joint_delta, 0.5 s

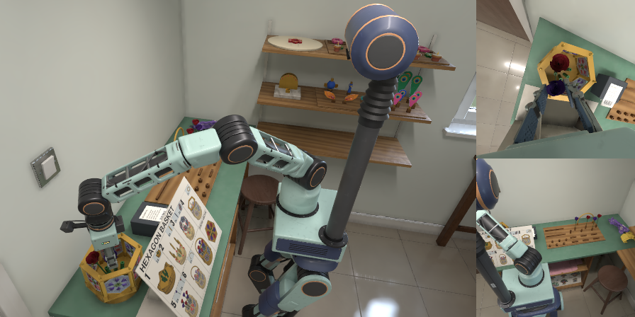R joints -50 51 -27 70 10 62 -8, 568 306 205, 12 -17 -98, 57 -80 21, 39. Torso joints 382. Base. Camera 144 843 970, 10 -83 -55, -99 -16 6

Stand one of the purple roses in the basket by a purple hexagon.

R503506502503501490499493
